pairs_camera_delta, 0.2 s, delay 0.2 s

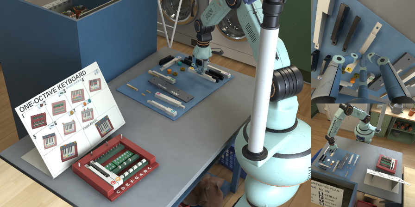R 226 -161 2053, 0 81 59, -66 44 -61, 1, tips 0 -14 146, 5 3 146, -6 3 146. Base. Camera 1140, 1 -81 -59

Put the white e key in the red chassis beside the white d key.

position x=-4 y=+1 z=-11 rotation rx=+0.0 ry=+1.3 rz=+1.6 grip=-1 thumb thumb_x=+0 thumb_y=+13 thumb_z=-6 index index_x=-15 index_y=-9 index_z=-10 middle middle_x=+15 middle_y=-9 middle_z=-10
